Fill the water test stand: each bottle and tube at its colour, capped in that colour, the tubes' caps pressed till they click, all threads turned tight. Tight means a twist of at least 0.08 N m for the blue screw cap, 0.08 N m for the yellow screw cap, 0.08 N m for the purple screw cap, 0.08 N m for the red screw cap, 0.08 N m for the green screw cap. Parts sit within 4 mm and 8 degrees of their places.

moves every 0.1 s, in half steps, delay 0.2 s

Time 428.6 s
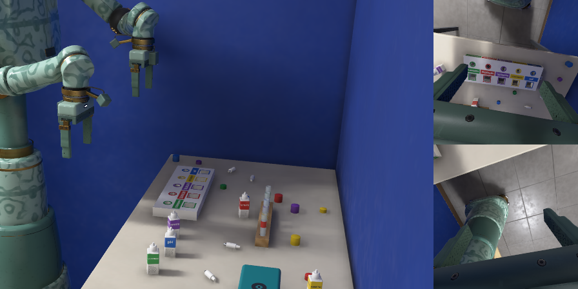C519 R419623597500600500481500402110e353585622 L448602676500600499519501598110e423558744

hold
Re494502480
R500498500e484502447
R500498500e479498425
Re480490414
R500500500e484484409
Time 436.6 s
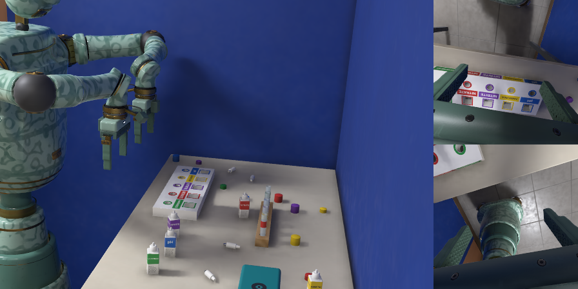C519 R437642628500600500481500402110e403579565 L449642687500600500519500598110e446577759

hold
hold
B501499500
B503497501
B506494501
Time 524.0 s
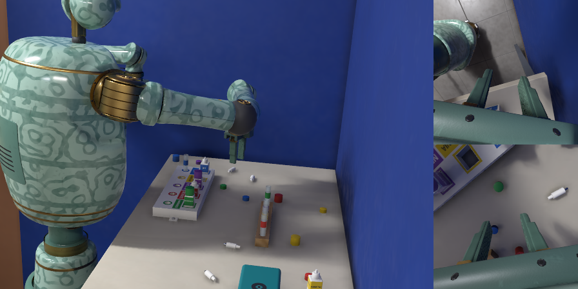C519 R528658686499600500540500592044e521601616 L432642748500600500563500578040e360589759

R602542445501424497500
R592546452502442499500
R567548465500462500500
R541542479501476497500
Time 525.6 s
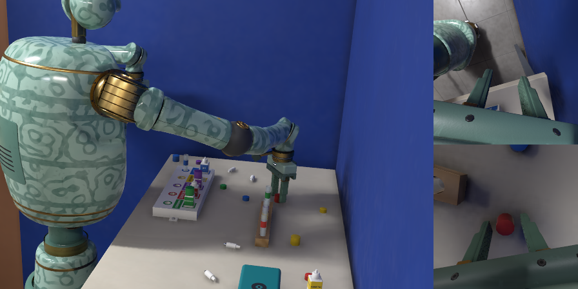C519 R559681670500600500462500592044e518614611 L432642748500600500563500578040e360589759

hold
R500498500
R500498500500500500460
R500498500500500500460
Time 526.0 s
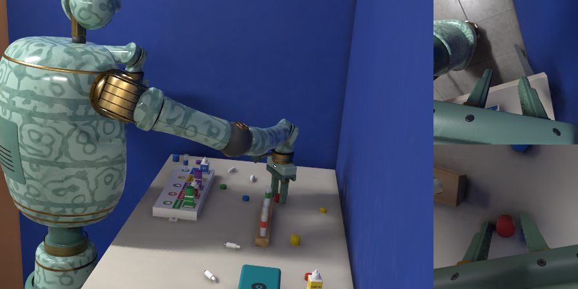C519 R559681670500600500462500592044e518615611 L432642748500600500563500578040e360589759

R500498500500500500460
R500498500500500500490
R497496499500500500490
R489476497500500500490
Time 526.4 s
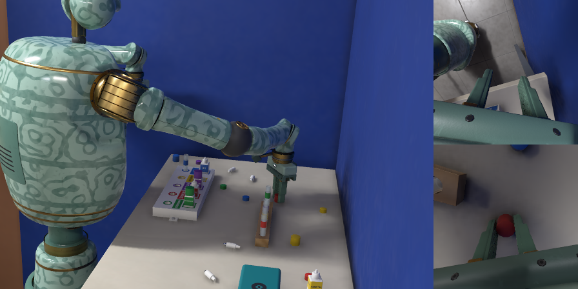C519 R559681670500600500462500592025e518615611 L432642748500600500563500578040e360589759

R477452494500498500500
R451438487500484500500
R420434481500464500500
R402444476498434501500
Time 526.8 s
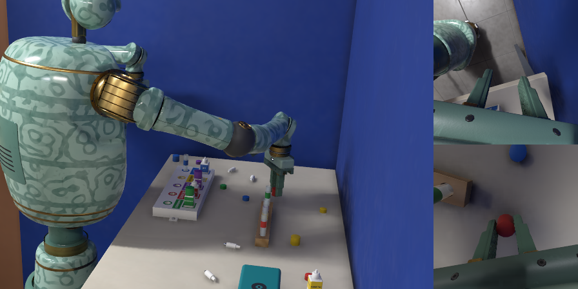C519 R555674670500600500460500592025e520613607 L432642748500600500563500578040e360589759

R395454476497406504500
R390464474497392504500
R387472473499386503500
R384476472498384501500
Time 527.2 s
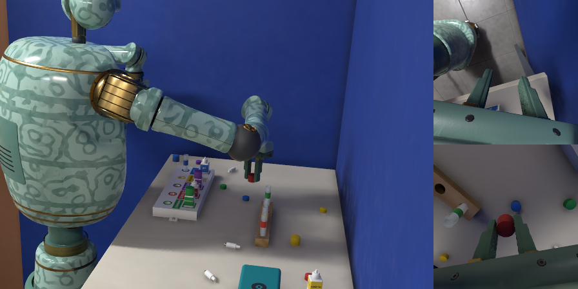C519 R533663665501600500417501556025e523611594 L432642748500600500563500578040e360589759

R387480473498386501500
R388490475499390503500
R393498476499396503500
R418506482498420501500
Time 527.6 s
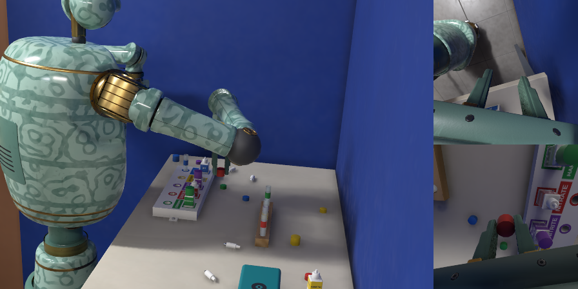C519 R509658659501600500404501473025e523612589 L432642748500600500563500578040e360589759

R446512487498448501500
R469508493500474500500
R492502497500492500500
hold
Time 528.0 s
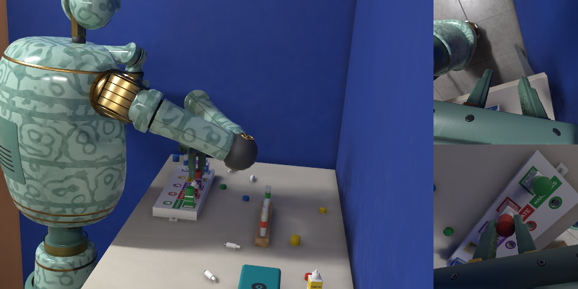C519 R493660656501600499430500428025e521616591 L432642748500600500563500578040e360589759

R500500500
R497500499500498500500
R497504499500482500500
R498506501500464500500
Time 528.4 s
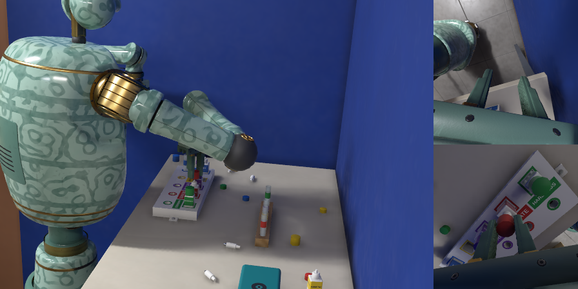C519 R492660656501600499432500427025e521617591 L432642748500600500563500578040e360589759

R498510501500456500500
R498514501500458500500
R499514498500474500500
R499514498e490520494
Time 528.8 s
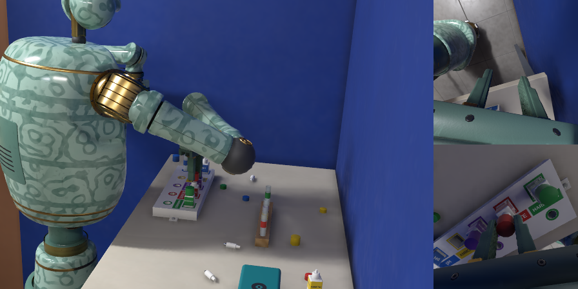C519 R492662656501600499453500412025e520619591 L432642748500600500563500578040e360589759

R500512500e488522495
R500508500500506500500e492516497
R500504500500538500500
R499504498500574500500
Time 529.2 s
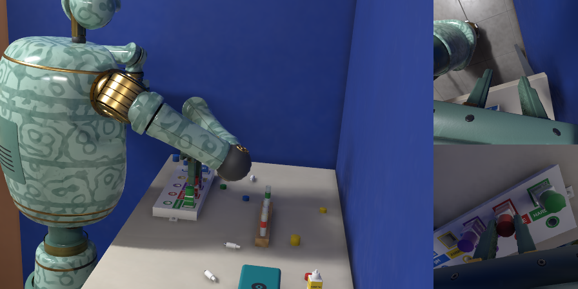C519 R492665656501600499460500409025e517624590 L432642748500600500563500578040e360589759

R499504498502598499500
R499504498502610499500
R500504500500616500500e506486499
R500504500500618500500
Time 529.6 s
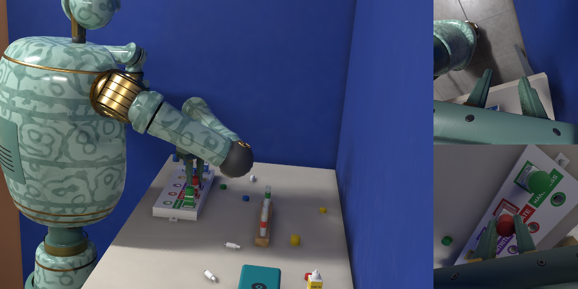C519 R492665656501600500416501446025e519621590 L432642748500600500563500578040e360589759

R499504498500618500500
R499504498502620499500
R499504498500618500500
R500504500500618500500e506488503
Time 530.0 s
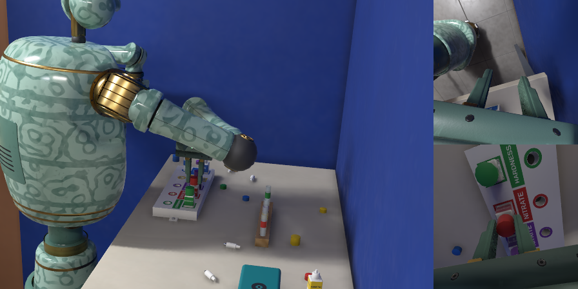C519 R492665656500600500405501532025e521617590 L432642748500600500563500578040e360589759

R500504500500620500500
R499504498500618500500
R499504498500618500500
R500504500500616500500
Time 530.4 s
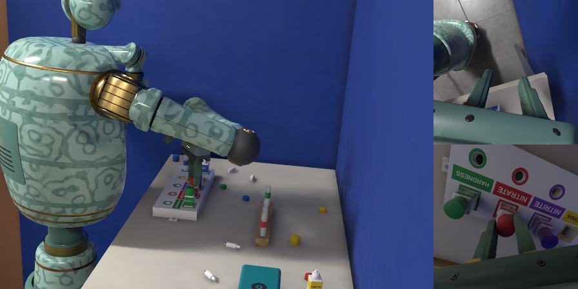C519 R492665656500600500466500594025e523613591 L432642748500600500563500578040e360589759

R500504500500618500500e501490506
R500504500500618500500
R500504500500618500500
R499504498498616501500
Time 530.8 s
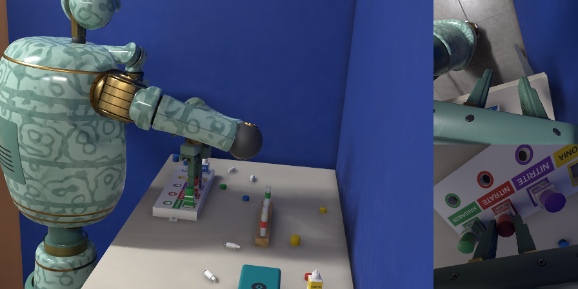C519 R492665656501600500552500585025e524609591 L432642748500600500563500578040e360589759

R499504498498618501500
R499504498500620500500
R499504498500618500500e502490504
R500504500500618500500
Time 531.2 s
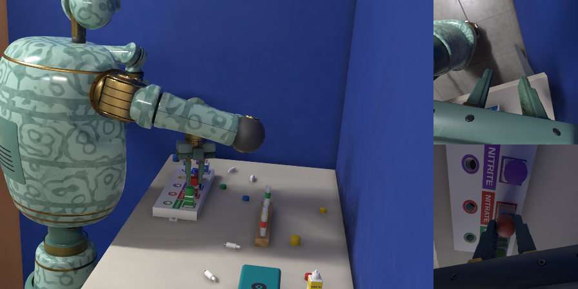C519 R492665656501600500599499514025e525605592 L432642748500600500563500578040e360589759

R500504500500618500500
R500504500500620500500
R499504498501618502500
R499504498501618502500
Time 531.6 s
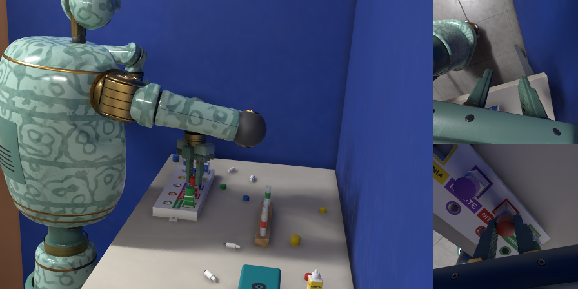C519 R492665656501600500573499431025e526602593 L432642748500600500563500578040e360589759

R499504498500620500500e502492504
R497504499500612500500
R497504499501578502500e503460514
R489506501499544503500e503400541
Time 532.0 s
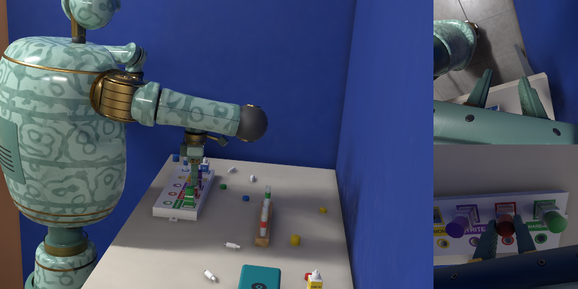C519 R492665656501600500493500400025e526598594 L432642748500600500563500578040e360589759

R488506499499528503500e488346569
R494506497499524503500e457326592 Le500500500
R499504494496526502500e435346597
R505502493495526498500e430388586
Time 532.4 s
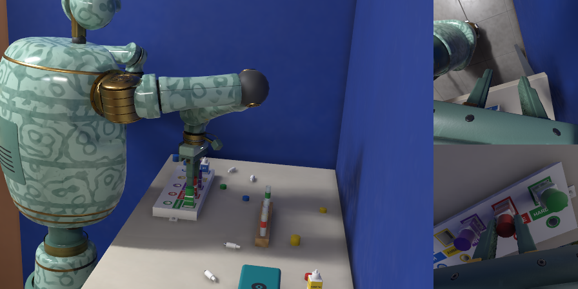C519 R491666657500600501460501408026e526578603 L432642748500600500563500578040e360590759

R508500494497520499500e455442548
R507500496497510499500
hold
hold
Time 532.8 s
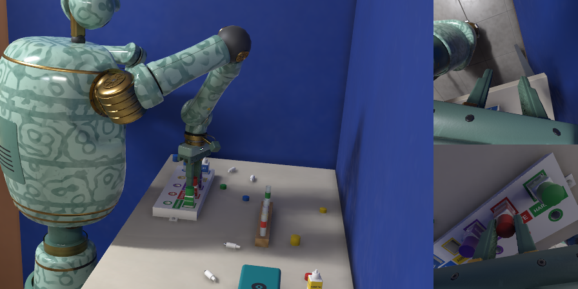C519 R492666657499600500446500416026e514554618 L431642748500600500563500578040e360589759

hold
R501498497499500498510
hold
hold
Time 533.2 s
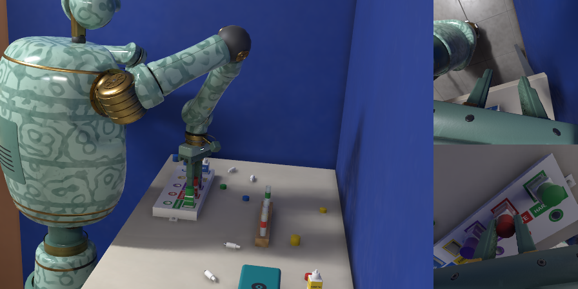C519 R492666656500600500446500416025e514553619 L432642748500600500563500578040e360589759

hold
R500500500499492498500
R499498498499464498500e511512490
R498498496499434498500e531538468
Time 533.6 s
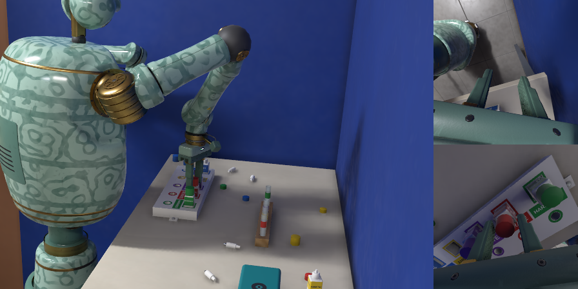C519 R492666656500600500447500415036e514553619 L432642748500600500563500578040e360589759

R499498498500408500500e551574442
R500498500501392502500e553596432 Le500502500
R502500499500386500500e532574454
R502500499500384500500
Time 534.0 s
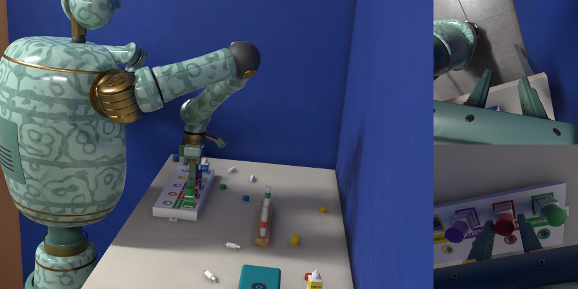C519 R492665656501600499501499400036e520562612 L432642748500600500563500578040e360589759

R498498501498382501500
R498500501498384501500
R500500500501384502500
R502500499501384502500
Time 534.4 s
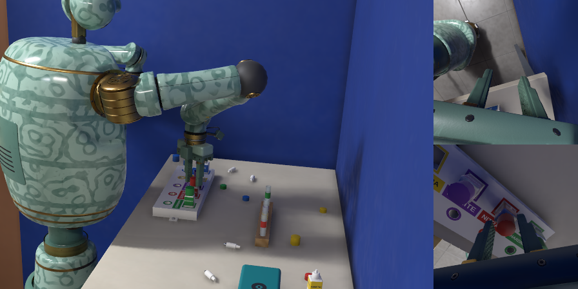C519 R492665656502600499578498438036e525573605 L432642748500600500563500578040e360590759

R499500498498384501500
R500498500498384501500
R500500500500384500500
R500500500500386500500
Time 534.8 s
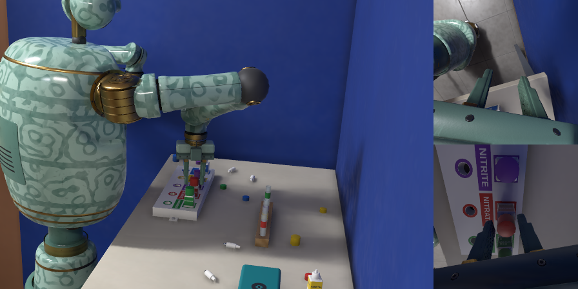C519 R492666656501600499597499523036e526577603 L432642748500600500563500578040e360590759

R499500498498384501500
R500498500498382501500
R500500500501384502500
R500500500501384502500
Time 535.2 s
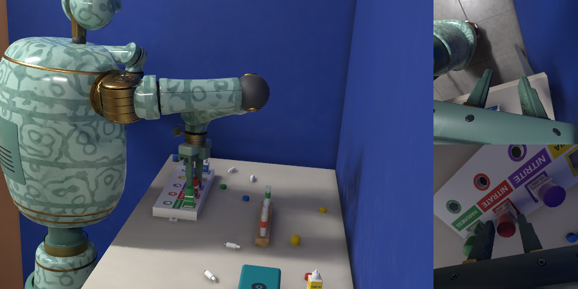C519 R492666656501600499544501590036e526581601 L432642748500600500563500578040e360590759

R499500498500384500500
R499498498500384500500
R498500501498384501500
R500500500498384501500
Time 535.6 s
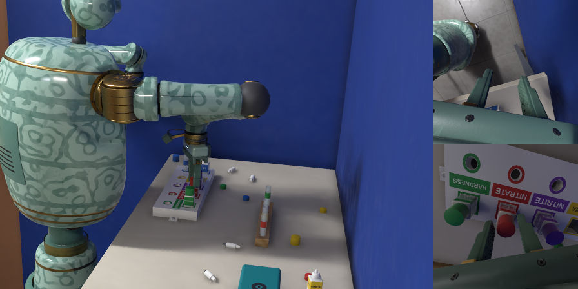C519 R492666656501600499458501591036e527585599 L432642748500600500563500578040e360590759

R500500500501382502500
R499500498501384502500
R499498498500386500500
R500498500500384500500
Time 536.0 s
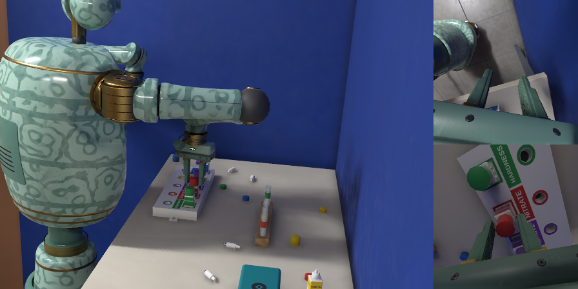C519 R492666656501600499403501523036e527588598 L432642748500600500563500578040e360590759

R500500500498384501500
R500500500498394501500
R499500498500430500500e499502498
R499498498500464500500
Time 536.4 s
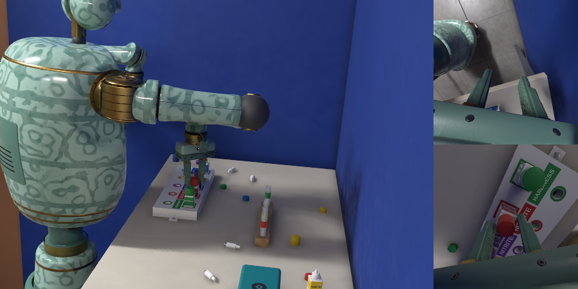C519 R492666656502600499420500440036e527592596 L432642748500600500563500578040e360590759

R500498500500476500500
R496500502501476502500e497528495
R496500502501476502500e485596476
R497498499500476500500e466648468
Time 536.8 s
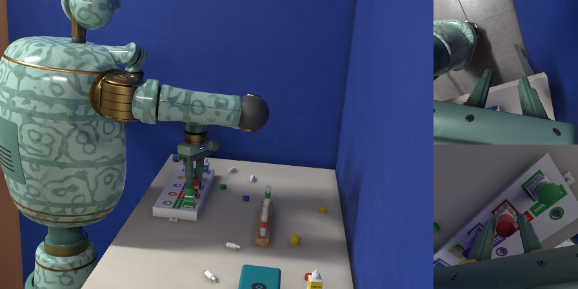C519 R492665656502600499442500418036e527593596 L432642748500600500563500578040e360590759

R504500495499482498500e459626474
R505502497
hold
hold
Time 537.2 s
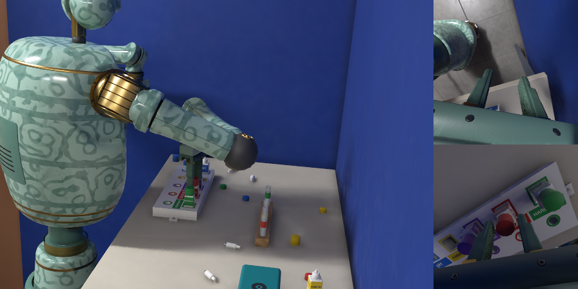C519 R492665656501600499456499410036e521616591 L432642748500600500563500578040e360590759

hold
R499500498502500499465
hold
hold
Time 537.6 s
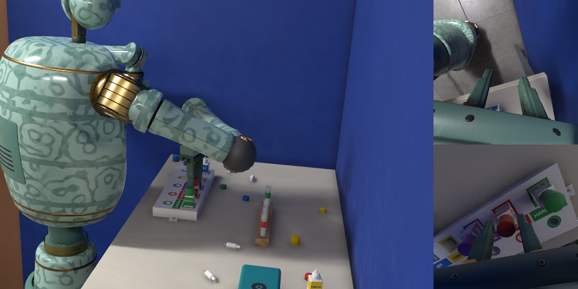C519 R492666656501600499456500410036e520618591 L432642748500600500563500578040e360589759

hold
R500498500500510500500
R500498500501528502500e500502500
R500500500501556502500
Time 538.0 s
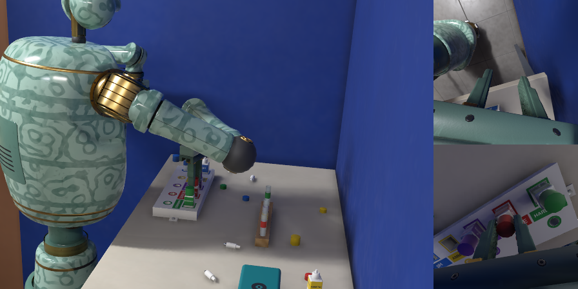C519 R492666656502600499455500411025e520618590 L432642748500600500563500578040e360589759

R500502500502588499500
R500500500502608499500
R500502500502612499500
R500502500500616500500
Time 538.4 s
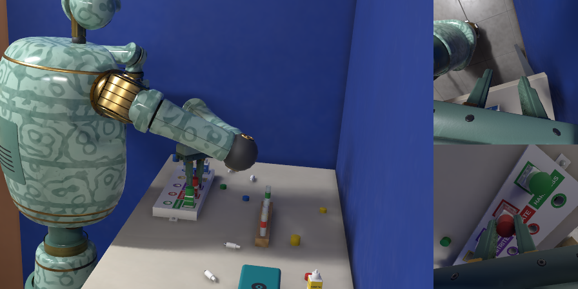C519 R492666656501600500416501445025e521616590 L432642748500600500563500578040e360590759

R500502500500616500500e503490501
R500502500502616499500
R500502500502616499500
R502502499499616498500
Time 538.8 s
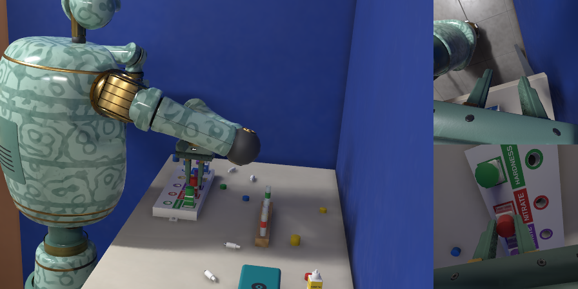C519 R492666656500600499405501530025e523613591 L432642748500600500563500578040e360590759

R502502499499614498500
R502502499499616498500
R502502499501616497500
R500502500501614497500
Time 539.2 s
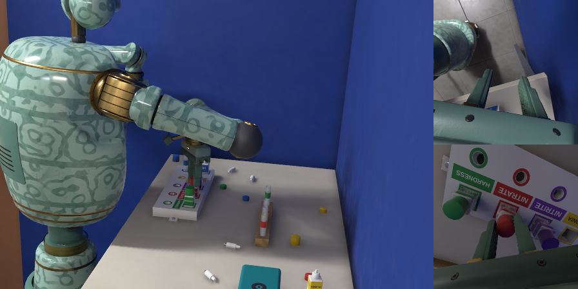C519 R492666656500600500464500593025e524609591 L432642748500600500563500578040e360589759

R500502500500616500500e502492504
R500502500500618500500
R499502498500616500500
R499502498500616500500
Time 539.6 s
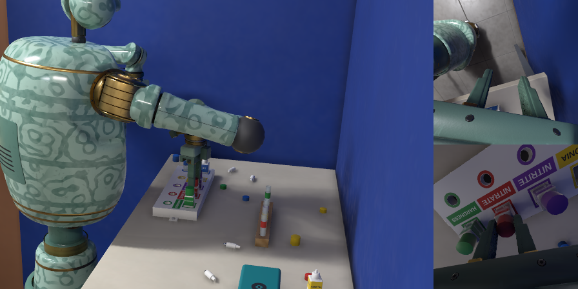C519 R492666656501600500550500586025e525605592 L432642748500600500563500578040e360589759

R499502498500616500500
R499502498500616500500
R499502498500614500500
R500502500500616500500e502492504
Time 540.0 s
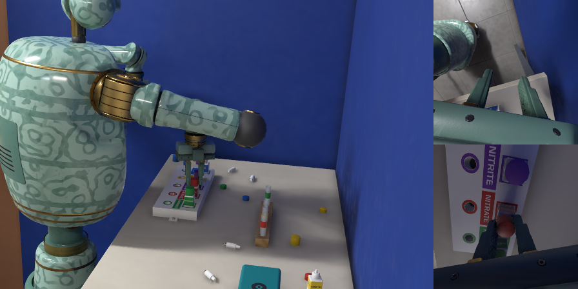C519 R492666656501600500599499515025e526602593 L432642748500600500563500578040e360589759

R500502500500616500500
R499502498500618500500
R499502498500614500500
R499502498500602500500
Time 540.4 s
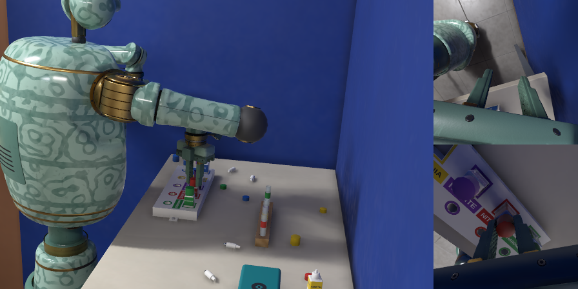C519 R492666656501600500574499433025e526599594 L432642748500600500563500578040e360590759

R499502498499574498500
R499502498499554498500
R499502498500546500500
R499502498500544500500
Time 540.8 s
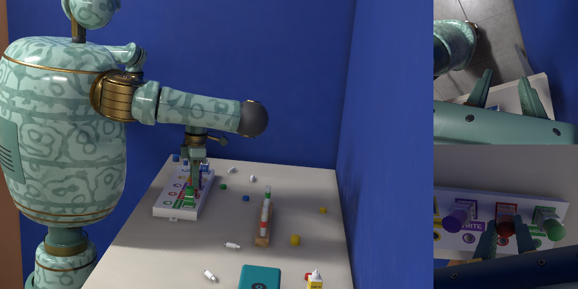C519 R492666656501600500515499401025e526596595 L432642748500600500563500578040e360590759

R499502498500542500500
R499502498500534500500
R499502498500522500500
R499502498500512500500
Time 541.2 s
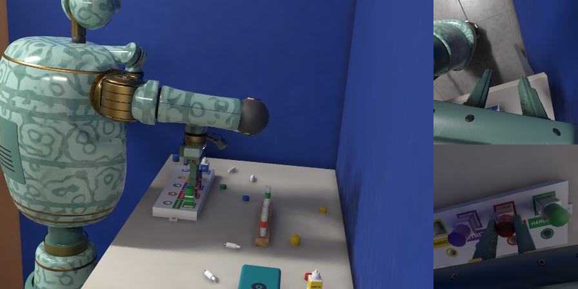C519 R492666656501600500482500402025e527595595 L432642748500600500563500578040e360590759

R500500500500496500500
hold
hold
hold
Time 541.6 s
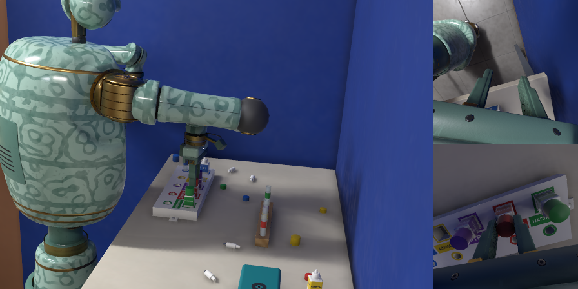C519 R492666656501600500477500403025e527594595 L432642748500600500563500578040e360590759

hold
R499500498500498500513
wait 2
R500498500
R500488500
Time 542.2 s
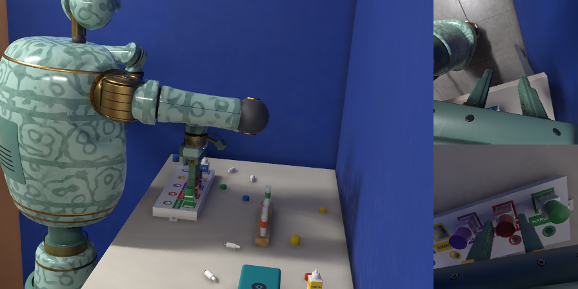C519 R492666656500600500478500402038e527594595 L432642748500600500563500578040e360590759

R500464500
R499446498
R499440498
R500452500
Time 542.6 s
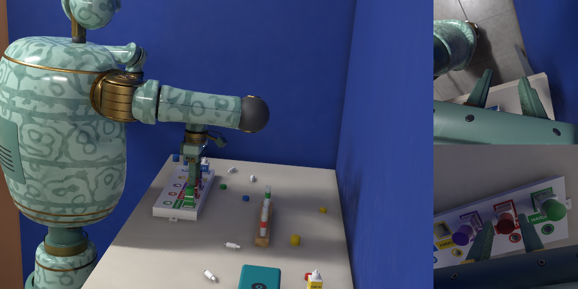C519 R492663656501600500478500402038e527592595 L432642748500600500563500578040e360590759

R500476500
hold
R497500499
hold
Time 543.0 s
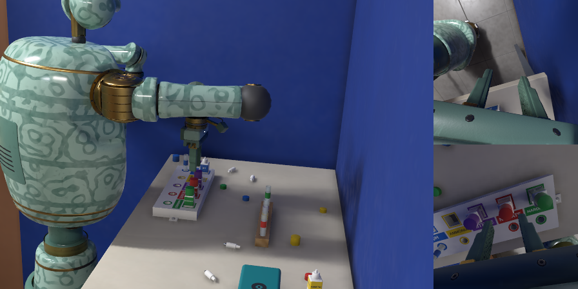C519 R492653656501600500478500402038e527585594 L432642748500600500563500578040e360590759

B497499497
B487496484
B474493467
B465490456
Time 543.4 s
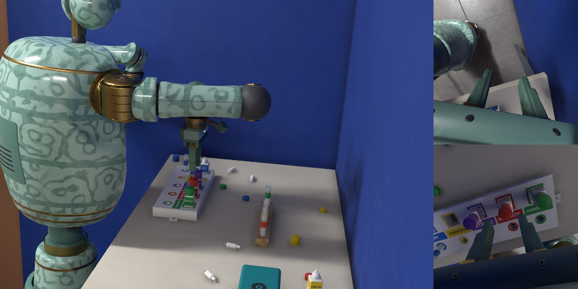C519 R492653656500600500478500402038e527585594 L432642747500600500563500578040e360590759

B464490456
B472492466
B487496484
hold
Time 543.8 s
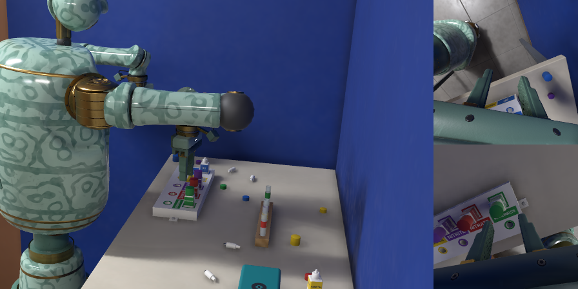C519 R486653632501600500467500406038e514585568 L437642730500600500572500570040e368589751

hold
hold
hold
hold
